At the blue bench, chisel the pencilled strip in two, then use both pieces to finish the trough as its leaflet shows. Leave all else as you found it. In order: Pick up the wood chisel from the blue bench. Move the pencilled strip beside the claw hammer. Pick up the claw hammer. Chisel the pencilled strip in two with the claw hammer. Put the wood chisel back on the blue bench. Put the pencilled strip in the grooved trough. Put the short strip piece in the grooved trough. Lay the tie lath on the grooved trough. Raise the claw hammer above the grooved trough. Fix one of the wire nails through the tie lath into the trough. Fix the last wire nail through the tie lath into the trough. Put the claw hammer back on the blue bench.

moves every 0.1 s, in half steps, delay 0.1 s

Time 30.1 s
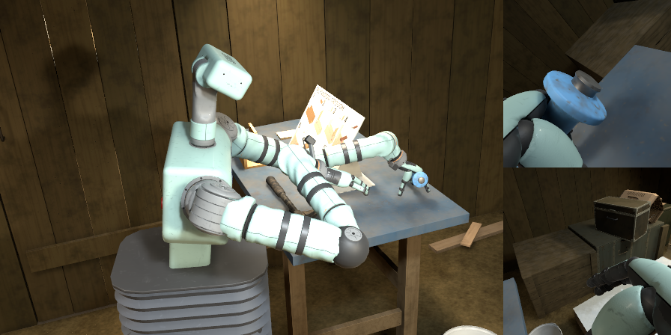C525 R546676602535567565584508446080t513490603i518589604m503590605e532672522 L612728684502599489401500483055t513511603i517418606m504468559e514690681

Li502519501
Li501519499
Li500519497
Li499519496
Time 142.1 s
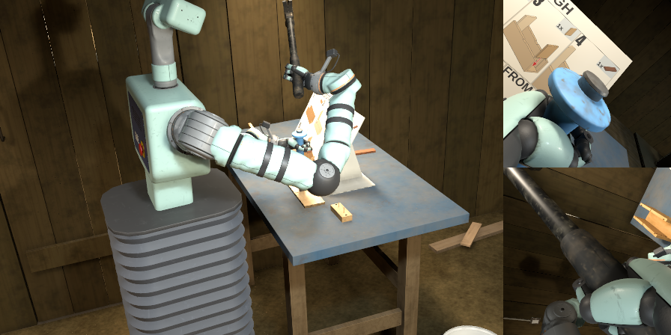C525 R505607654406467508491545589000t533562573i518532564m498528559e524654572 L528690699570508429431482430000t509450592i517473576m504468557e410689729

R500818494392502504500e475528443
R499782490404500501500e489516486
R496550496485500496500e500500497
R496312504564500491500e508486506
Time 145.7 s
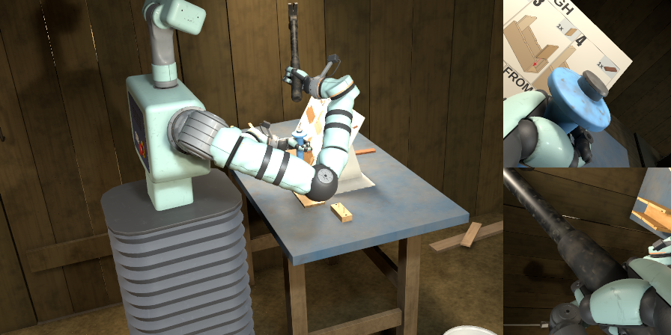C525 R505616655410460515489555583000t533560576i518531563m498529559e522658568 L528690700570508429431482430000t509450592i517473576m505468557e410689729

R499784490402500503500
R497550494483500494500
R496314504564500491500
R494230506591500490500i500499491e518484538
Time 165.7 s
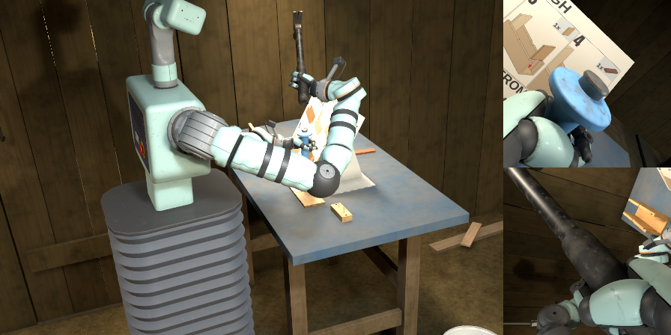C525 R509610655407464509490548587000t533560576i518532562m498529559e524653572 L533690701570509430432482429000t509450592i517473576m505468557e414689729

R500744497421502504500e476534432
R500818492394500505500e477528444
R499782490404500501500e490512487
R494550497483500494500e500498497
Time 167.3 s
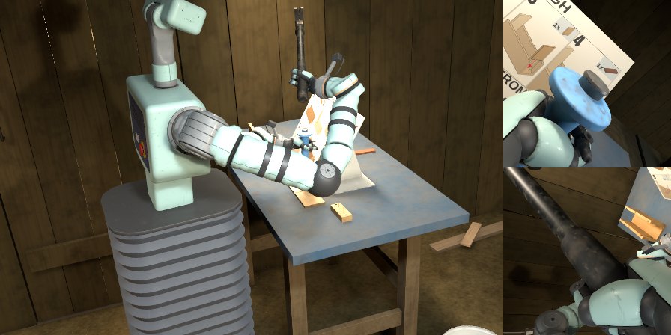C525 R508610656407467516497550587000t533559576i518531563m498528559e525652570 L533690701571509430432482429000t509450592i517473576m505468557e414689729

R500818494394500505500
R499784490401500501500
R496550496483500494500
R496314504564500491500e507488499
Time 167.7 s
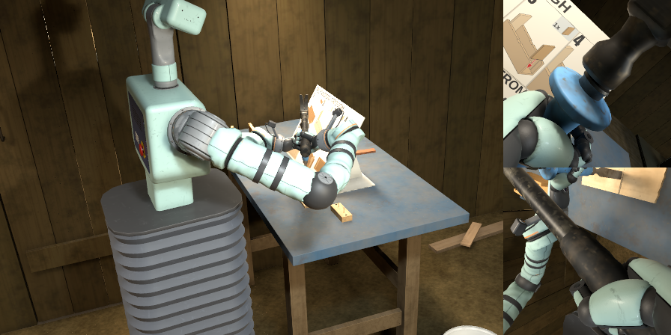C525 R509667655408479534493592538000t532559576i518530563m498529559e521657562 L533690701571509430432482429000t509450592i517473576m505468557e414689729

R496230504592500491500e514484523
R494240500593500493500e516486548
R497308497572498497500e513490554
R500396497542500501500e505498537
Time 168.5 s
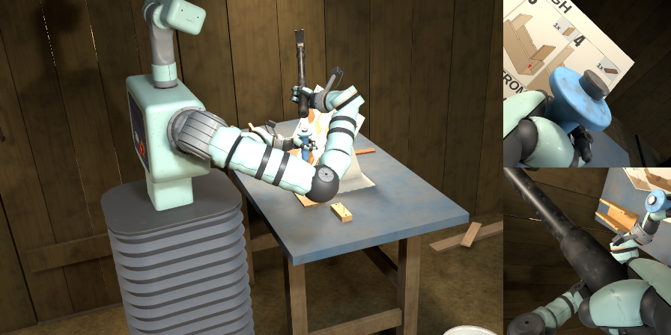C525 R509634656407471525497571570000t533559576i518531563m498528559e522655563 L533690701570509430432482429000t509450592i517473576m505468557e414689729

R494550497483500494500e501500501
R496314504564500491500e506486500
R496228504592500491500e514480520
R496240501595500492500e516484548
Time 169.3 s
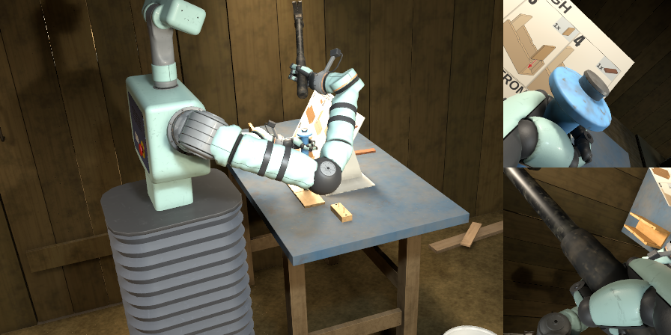C525 R508608656406468515498548588000t533559576i518531563m498529559e525652570 L533690701570509430432482429000t509450592i517473576m505468557e414689729

R497818494391502505500e481522457
R497780491404500501500e494512497
R496548496485498496500e501498501
R496314504564500491500e507488499 L497502500
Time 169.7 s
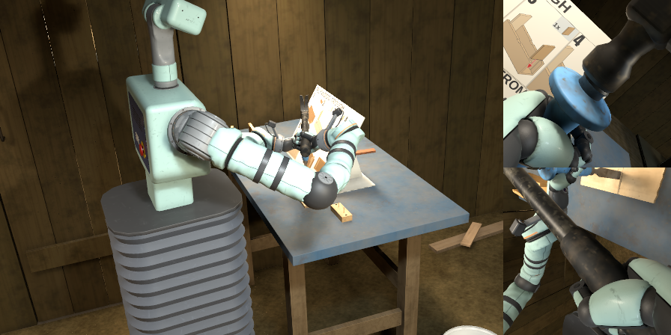C525 R509667655408479534493592539000t532559576i518530563m498529559e521657562 L533690701571509430432482429000t509450592i517473576m505468557e414689729

R496230504592500491500e514482520
R496240499593500493500e516484548
R496306499574500495500e513490554
R499396499544500499500e505498537
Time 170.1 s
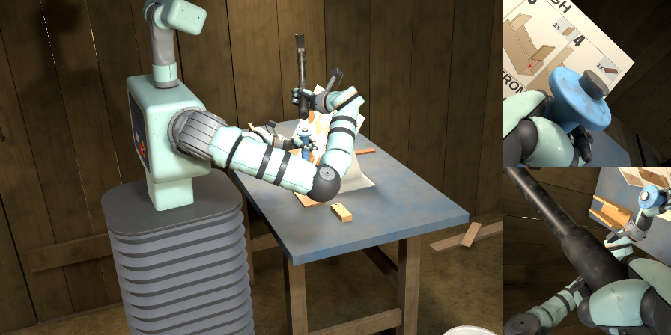C525 R508620656407470520498561579000t533559576i519531562m498529558e524653566 L533690701570509430432482429000t509450592i517473576m505468557e414689729

R501576499480500503500e489520480
R500744497421502504500e478528440
R499818493394502505500e481524457
R497780491402500503500e493512498
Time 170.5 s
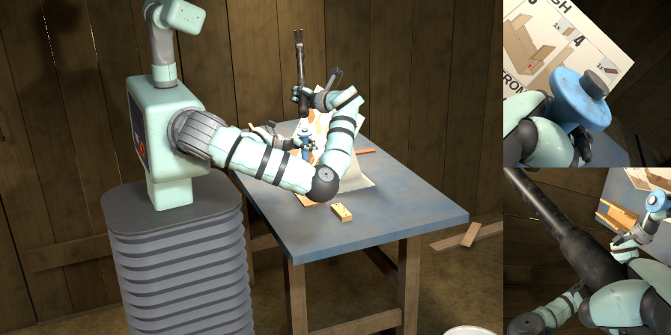C525 R508634656407471525497571570000t533559576i519531563m498528559e522655563 L533690701570509430432482429000t509450592i517473576m505468557e414689729

R496550496483498494500e501498501
R496314504564500491500e507486499
R496228504592500491500e514480520
R496240501593500493500e516484548
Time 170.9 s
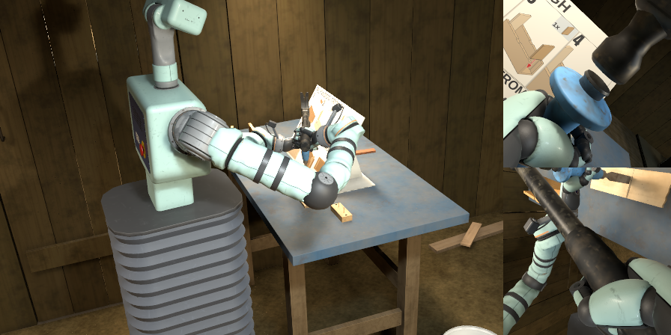C525 R509649656408475530495583555000t534559576i519532563m498528560e522656562 L533690700570509430432482429000t509450592i517473576m505468557e414689729

R496308499574500495500e513492554
R500396497542500501500e507498535
R501576499480500503500e488518479
R500744497421502504500e477528442
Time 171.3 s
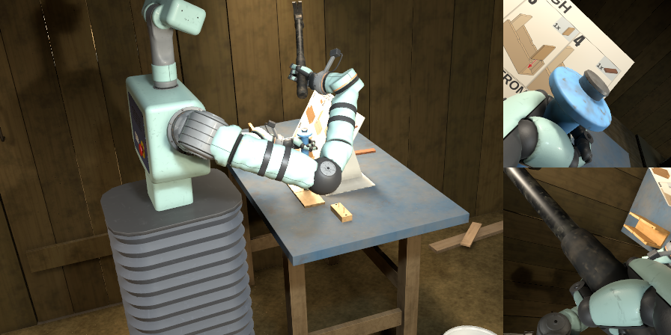C525 R508608656407468515498548588000t533559576i519531562m498529559e525652570 L533690701570509430432482429000t509450592i517473576m505468557e414689729

R499818493394502505500e481524457
R497780491404500501500e494512497
R496550496483498494500e501498501
R496314504564500491500e507488499
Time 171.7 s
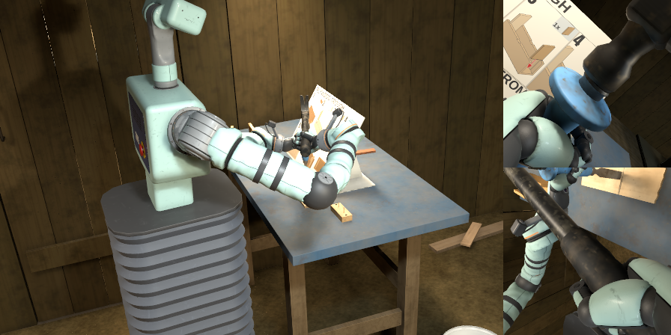C525 R509667655408479534493592539000t532559576i518530562m498529559e521657562 L533690700571509430432482429000t509450592i517473576m504468557e414689729

R496228504592500491500e514482520
R496240501593500493500e516484548
R496308499574498495500e513490554
R499396499544500499500e507498535
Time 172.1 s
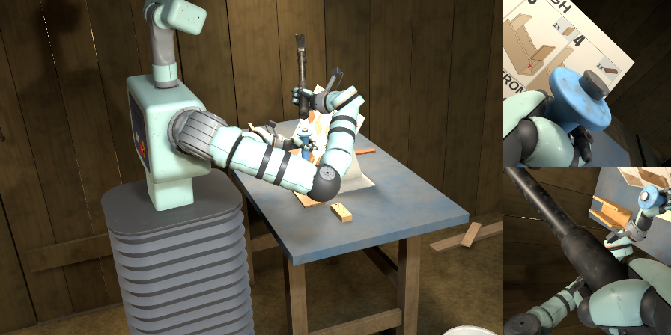C525 R508620656407470520498561579000t533559576i519531562m498529558e524653566 L533690701570509430432482429000t509450592i517473576m504468557e414689729

R501576499480502503500e488520479
R500744497421502504500e475530440
R499818493394500505500e481522457
R497780491402500503500e494512497
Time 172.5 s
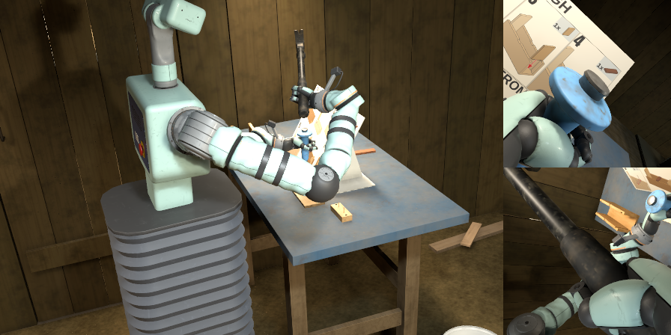C525 R509634656407471525497571570000t533559576i519531563m498528559e522655563 L533690701570509430432482429000t510450592i517473576m504468557e414689729

R496550496483500494500e501498501
R496332501558500491500e506488497
R496334501554500492500e507486502
R494430497528500495500e503498503
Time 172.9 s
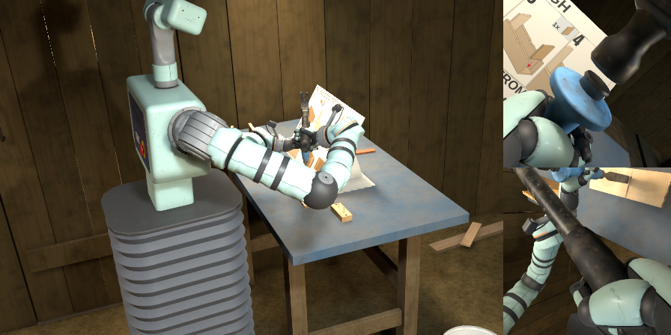C525 R509651656408475530495584554000t534559576i519531563m498528560e521656561 L533690701570509430432482429000t510449592i517473576m504468557e414689729

R497486497e499506504
Re500504506
hold
hold
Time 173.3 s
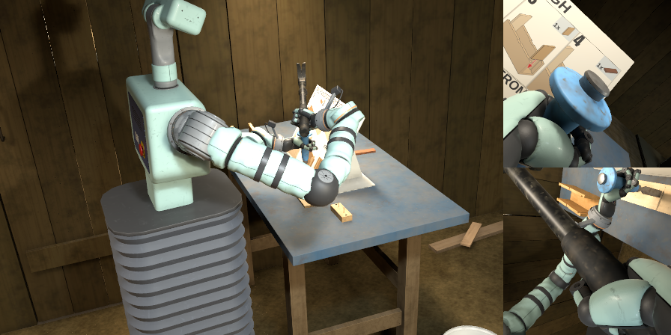C525 R509642655407474528496579562000t533559576i519531563m498529559e522655562 L533690701570509430432482429000t509449592i517473576m504468557e414689729

R499420501534498501500
R500344503561496502500
R499316501572496502500
R500356500561496505500
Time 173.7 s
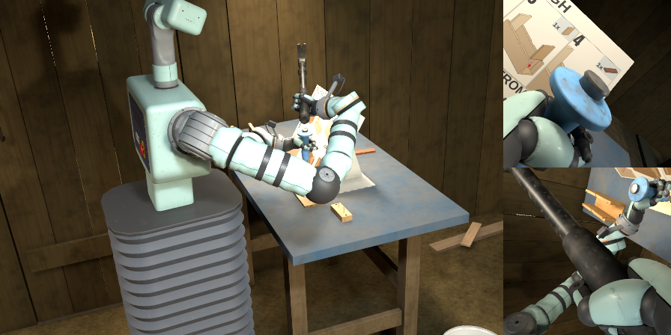C525 R509626656408468521494565575000t533559576i519531563m498528559e523654565 L533690701570509430432482429000t509449592i517473576m504468557e414689729

R500536500497500506500
R499730499428502506500
R500818492394500505500
R500782489401500501500
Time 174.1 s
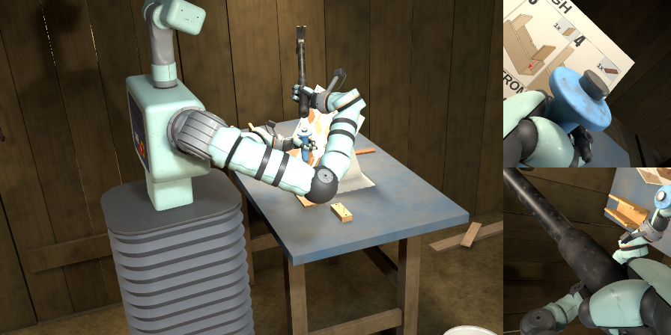C525 R509633656409464522491568573000t533559576i518531563m498529559e521657565 L533690701570509430432482429000t509449592i517473576m504468557e414689729

R496552496483500494500
R493316504565500490500
R494228506592500491500
R496240501593500493500e518486558
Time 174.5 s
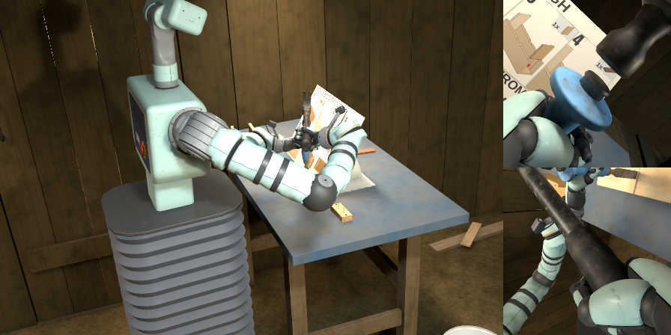C525 R510648656410468528490581558000t534559576i519531563m498528560e521657562 L533690700570509430432482429000t510449592i517473576m504468557e414689729

R496308499574498495500e513490562
R499400499542500501500e505496540
R501578499480502503500e488520476
R501744496421502504500e476532432
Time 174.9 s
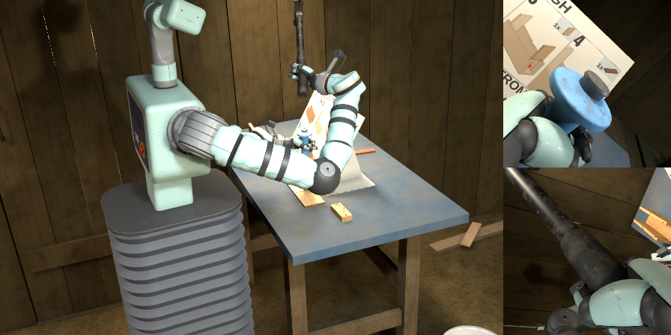C525 R509607656408463510492545589000t533559576i518531563m498529559e524653572 L533690701570509430432482429000t510449592i517473576m504468557e414689729

R500818492394500505500e480526447
R499782490402500503500e492512489
R496550496483500494500e500498500
R494314506564500491500e507486504
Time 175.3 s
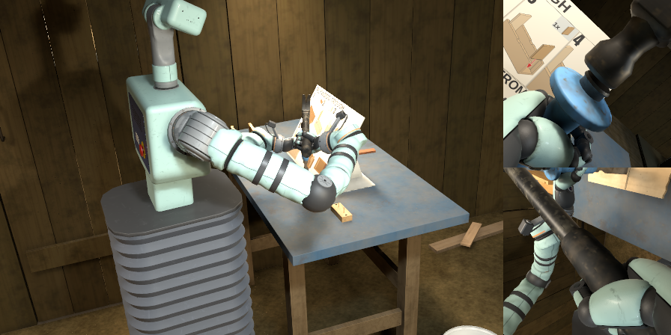C525 R510666655410472534487590541000t532559576i518530563m498529559e520659563 L533690700571510430432482429000t510449592i517473576m504468557e414689729

R494228506592500491500e517482529
R496240501595500492500e519484557
R496308499574500495500e515488561
R499398499541500499500e507494538
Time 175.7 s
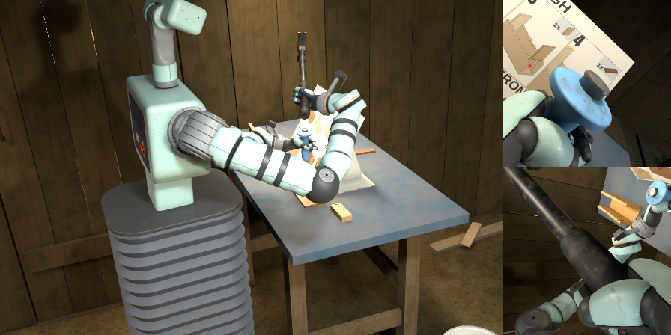C525 R509619656408464516492558581000t533559576i519531563m498528559e523655568 L533690701570509430432482429000t510449592i517473576m504468557e414689729

R501578499480500503500e488520476
R500744497421502504500e474532433
R499816493394502505500e477526447
R499782490404500501500e490512487
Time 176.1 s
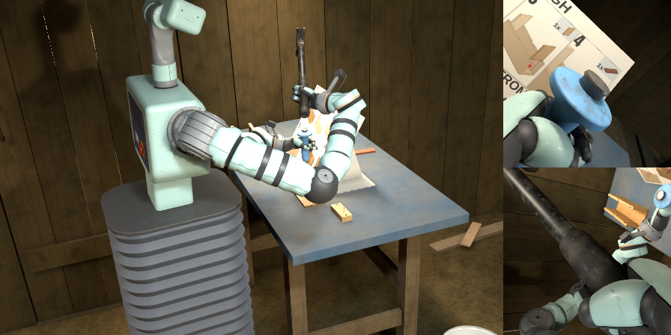C525 R509633656409465522491568572000t533559576i518531563m498528559e521657565 L533690701570509430432482429000t510449592i517473576m504468557e414689729

R496550496483498494500e501498499
R496314504564500491500e510488504
R496228507592500491500e517482529
R496240501593500493500e518482555
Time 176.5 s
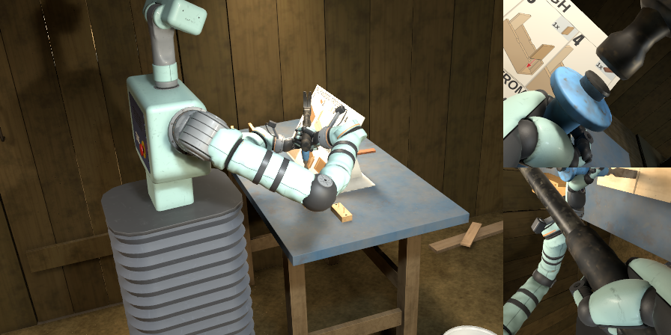C525 R510648656410468528489581558000t534559576i519532563m498528560e521657563 L533690700570509430432482429000t510449592i517473576m504468557e414689729

R496308499574500495500e513488560
R499400499544500499500e507496538
R501578499480500503500e488520476
R501744496421502504500e474532433
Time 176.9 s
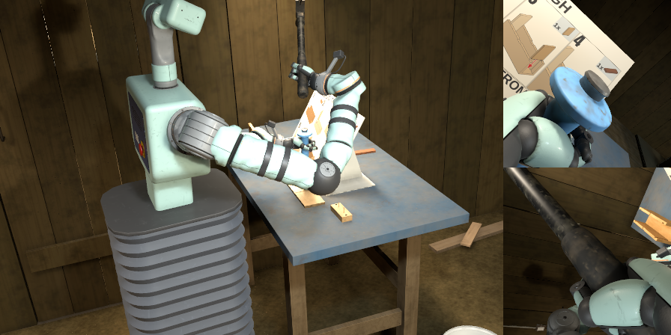C525 R509607656408463510492545589000t533559576i518531562m498529559e525653572 L533690701570509430432482429000t510449592i517473576m504468557e414689729

R499818493392502504500e478526446
R497782491402500503500e492512489
R496550496482498495500e501498499
R496314504564500491500e507488504
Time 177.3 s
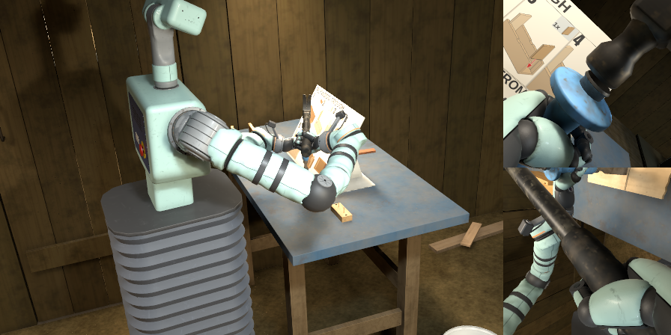C525 R510666655410472534487590541000t532559576i518530563m498529559e520659563 L533690700571509430432482429000t510449592i517473576m504468557e414689729

R494230506592500491500e515482527
R496240501595500492500e518482555
R496308499574500495500e515488561
R499398499542500501500e507496538
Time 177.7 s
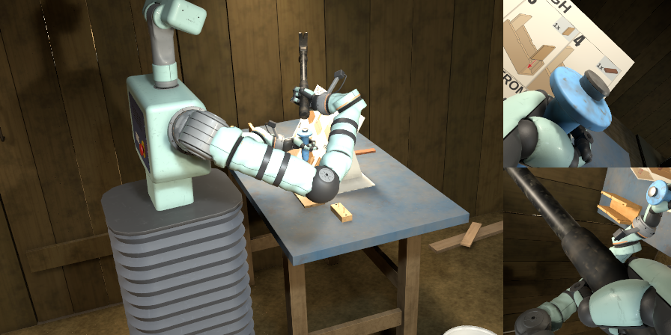C525 R509619656408464516492558581000t533559576i519531562m498529559e523654568 L533690701570509430432482429000t510449592i517473576m504468557e414689729

R501578499480502503500e488520476
R503744497421502504500e474532433
R500818492391500505500e478526449
R496782490401500501500e492512489
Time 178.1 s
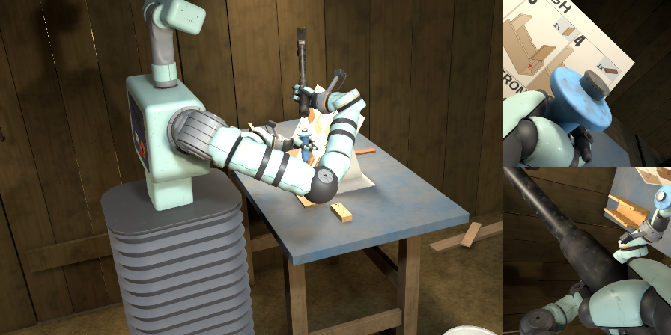C525 R509633656409464522491568573000t533559576i518531563m498528559e521657565 L533690701570509430432482429000t510449592i517473576m504468557e414689729

R494550497485500496500e501498499
R496316504567500491500e508486503
R497228506593500490500e517480529
R494240503592500491500e519482557
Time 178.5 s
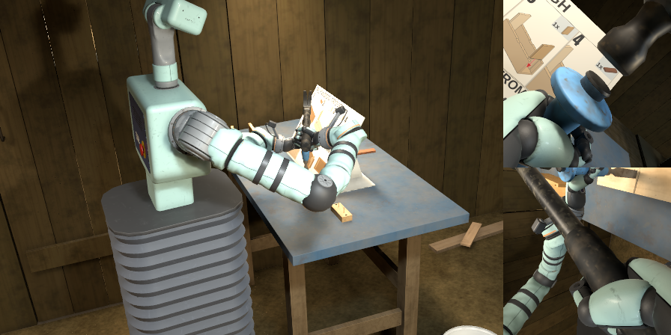C525 R510648656410467528489581558000t534559576i519531563m499528560e521657562 L533690700570509430432482429000t510449592i517473576m504468557e414689729

R496310499572500497500e515490561
R499398499542500501500e508496540
R501576499480500503500e489518477
R501744496421502504500e474532433
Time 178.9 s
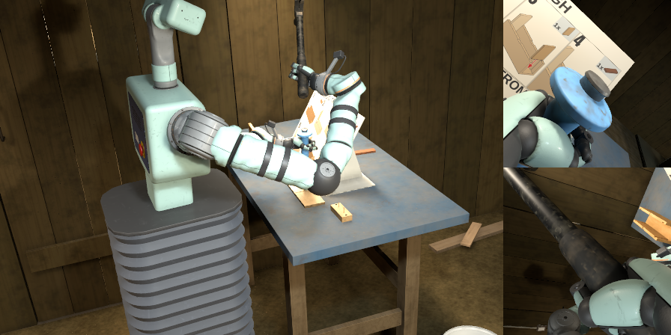C525 R509607656408462511492545589000t533559576i518531563m498529559e525653572 L533690701570509430432482429000t510449592i517473576m504468557e414689729

R500818492392502504500e477526447
R497782491402500500500e492512489
R496550496483498494500e501498499
R494332503560500492500e507488502
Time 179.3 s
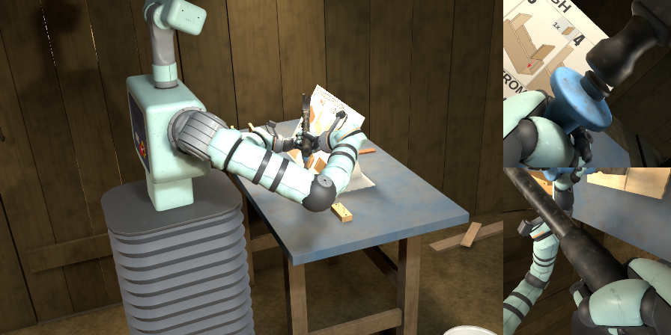C525 R510666655410472534488590541000t532559576i518530563m498529559e520659563 L533690700571509430432482429000t510449592i517473576m504468557e414689729

R494334503557500492500e508486506
R496428499528500495500e503498506
Re499506504
hold
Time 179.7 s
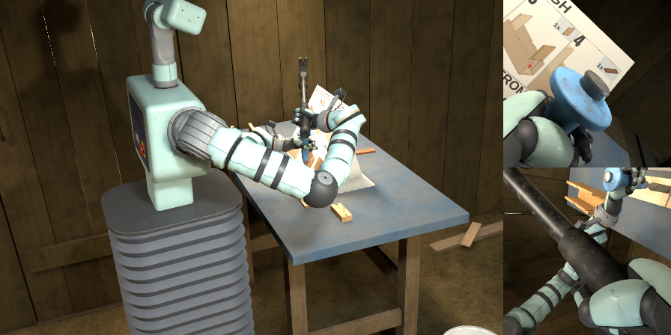C525 R509641655409468526491576564000t533559576i518531563m498529559e521657562 L533690701570509430432482429000t510449592i517473576m504468557e414689729

L500500500
R496496499 L497492500
L497484500
L507484502496502499500
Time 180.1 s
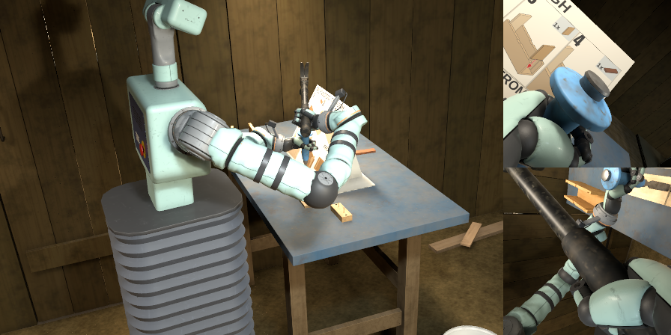C525 R510641655409467526490577564000t533559576i519531563m498529559e521657562 L533690701570509430432482429000t510449592i517473576m504468557e414689729

L516490502496502501500
L518496502496502501500
L517500503499502501500
L508500500
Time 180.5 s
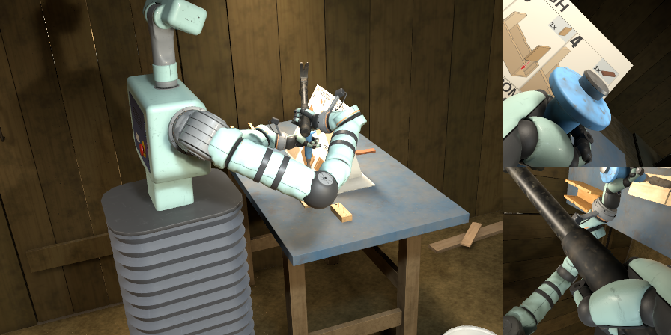C525 R510641655409467526490577563000t533559576i519531563m498529559e521657562 L536688701570507428431479431000t510449592i517473576m504468557e418687731

L500498500
L497496500500500500500
hold
R500494500 L497496497
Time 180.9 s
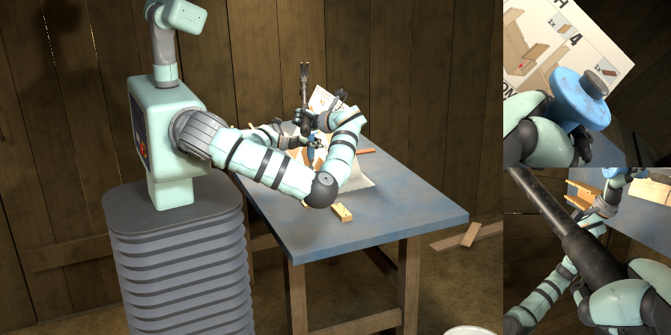C525 R510641655409467526490577563000t533559576i519531563m498529559e521657562 L538689702569507428431479431000t510449592i517473576m504468557e419687732

R514494506508502500500 L497500497504500499500
R527494510507504502500 L496504496506500497500
R518494507 L497504497
L496504499
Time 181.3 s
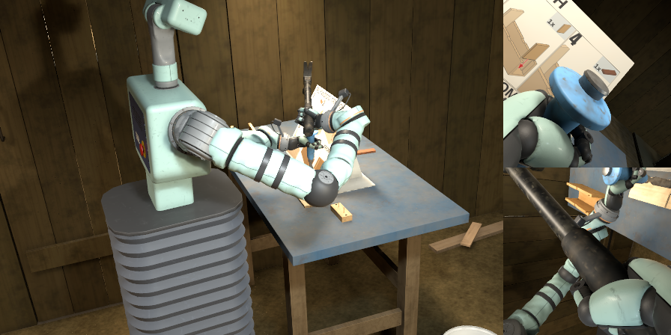C525 R513641657410465527490576564000t533559576i519531563m498529559e522656564 L538690701569508428430481431000t510449592i517473576m504468557e419687731

R496494499509500497500 L496504499
hold
hold
hold
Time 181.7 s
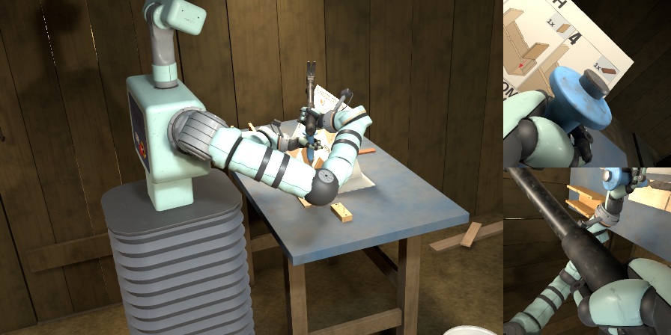C525 R514641657411465527490576564000t533559576i519531563m498528559e522656565 L537690701569508428430482431000t510449592i517473576m505468557e419687731

R497494500
R497482500511500497500
R497418500533496499500
R499350501557492501500
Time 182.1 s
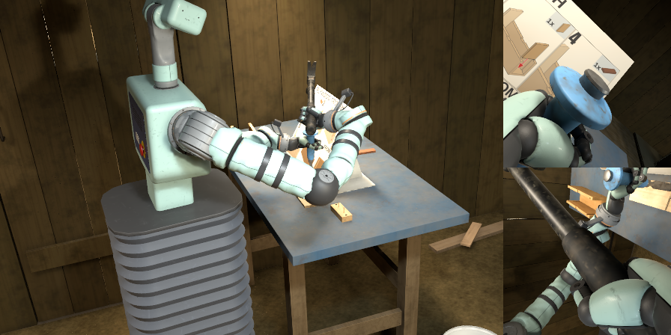C525 R514640657411464527489575565000t533559576i519531563m498528559e522656565 L538690701569509428430481431000t510449592i517473576m505468557e419687731

R499322501571492501500
R497356500559492504500
R497536497496496504500
R499730496426500505500
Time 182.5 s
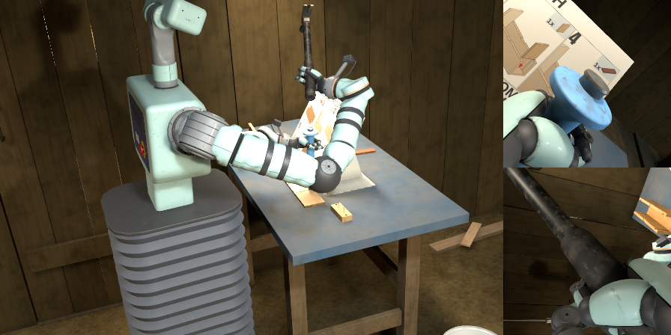C525 R514608657410456505483545588000t533559576i518531563m498529559e525652576 L537690701569508428430481431000t510449592i517473576m505468557e419687731

R500820492392502507500
R500786489402500503500
R497552494483498494500
R494314506564500491500
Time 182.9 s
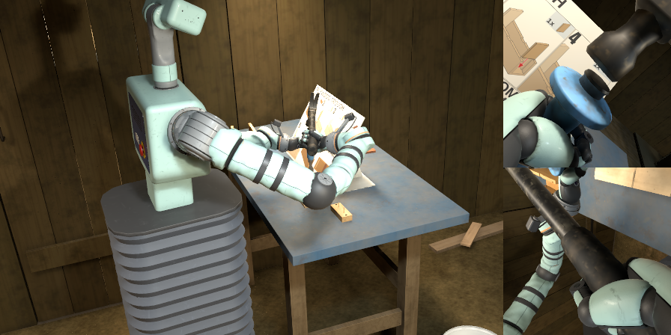C525 R515664656413462533478588543000t532559576i518530563m498529559e521659566 L538690701569509428430481431000t510449592i517473576m505468557e419687731

R493230507592500491500
R494242503593500493500
R494308500574498495500
R499398499542500501500
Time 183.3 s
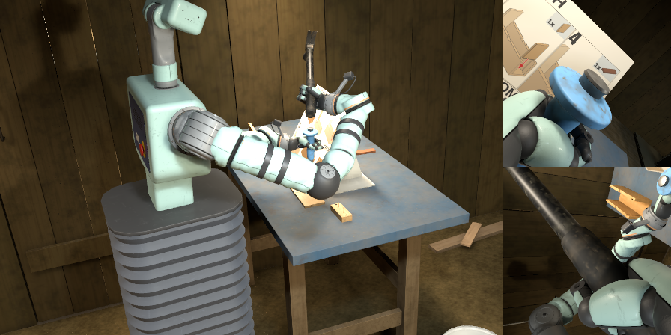C525 R514618657411456511483555581000t533559576i519531563m498529559e524654572 L537690701569509428430481431000t510449592i517473576m505468557e419687731

R503578497479502504500
R501744496419502503500
R500818492392502504500
R497784489402500503500
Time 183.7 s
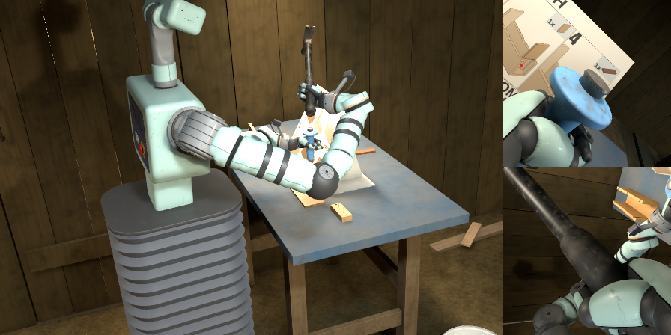C525 R514632657412456517482566573000t533559576i518531563m498529560e522657569 L537690701569508428430481431000t510449592i517473576m505468557e419687731

R494552494485498496500
R494314506565500490500
R494226508592498491500
R494240503593498493500
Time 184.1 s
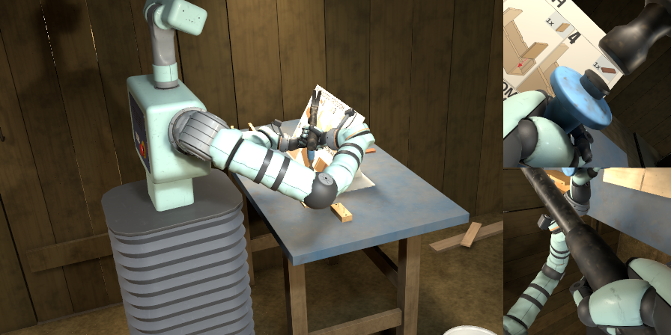C525 R515647657413459526481578559000t534559576i519531563m499528561e522658566 L538690701569509428430481431000t510449592i517473576m505468557e419687731

R496308501574500495500
R500398500544500499500
R501578499480502503500
R500744494421502504500t498505496
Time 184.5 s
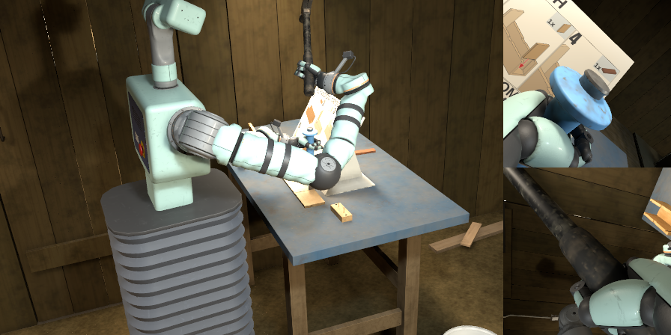C525 R514606657410456503483542589000t533559576i518531563m498529559e525652577 L537690701569508428430481431000t510449592i517473576m505468557e419687731

R499818490391502505500
R497782489402500503500
R496552496485498496500
R494314506565498490500
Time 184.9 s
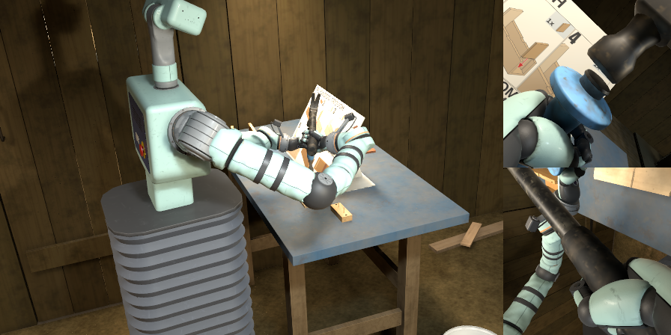C525 R515664656413463533478588543000t532559576i518530563m498529559e521659566 L538690701569509428430481431000t510449592i517473576m505468557e419687731

R494228508592500491500
R496240504593500493500
R496310499574498495500
R499398499542500501500
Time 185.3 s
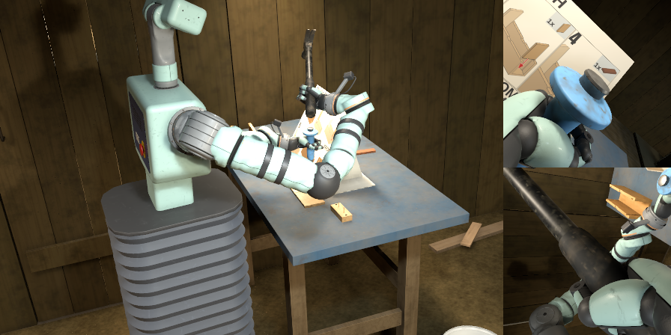C525 R514618657411456511483555581000t533559576i518531563m498529559e524654572 L537690701569508428430481431000t510449592i517473576m505468557e419687731

R501576499480502503500
R501744496421502504500
R500818492392502504500
R497784489401500501500
